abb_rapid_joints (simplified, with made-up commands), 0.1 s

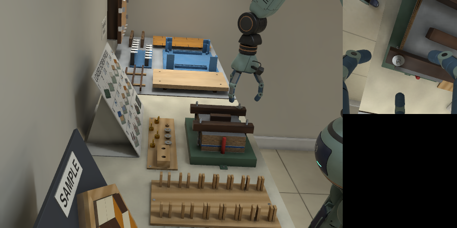R joints 29 22 123 7 30 -34, 356 -193 154, 3 2 -100, 100 -3 3, 96, tips 0 -57 148, 48 28 148, -48 28 148. Torso joints 321. Base. Camera 471 1237 671, 8 -92 -40, -99 -11 7
MoveAbsJ [29.4,22.1,123.5,7.5,30.5,-33.9], v10, fine, tool0;
g_MoveTo 96.3;
Set_thumb [0.0,-57.0,147.8];
Set_index [48.3,28.1,147.6];
Set_middle [-48.1,27.8,147.6];
Set_torso [321.2];
Set_base [0.0,0.0,0.0];

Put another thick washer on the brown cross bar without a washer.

g_MoveTo 142.1;
Set_thumb [0.0,-81.3,146.7];
Set_index [69.2,40.0,147.0];
Set_middle [-68.8,39.7,147.2];
